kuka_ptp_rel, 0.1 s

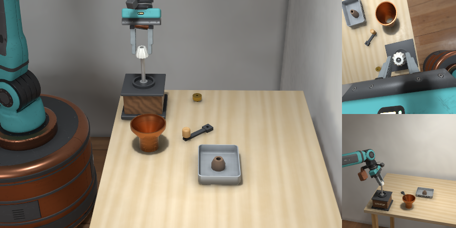R joints -7 0 100 -23 71 -111, 699 0 205, 23 -34 -91, -83 -55 0, 36. Camera 1664 -1142 939, -51 67 -54, 81 59 -2

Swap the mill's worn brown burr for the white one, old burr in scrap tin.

PTP_REL {A1 0.02, A2 0.02, A3 0.22, A4 -0.03, A5 -0.23, A6 0.08}
GRIP(27.0)
